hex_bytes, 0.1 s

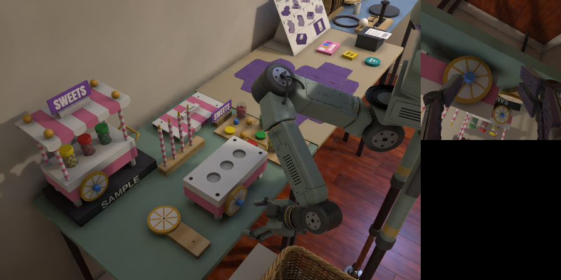R 98 870 645, -58 65 49, -35 34 -87, 83. Base. Camera 936, -2 66 75, 100 3 0

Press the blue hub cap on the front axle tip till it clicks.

7BF7E07C479987062511E800800800
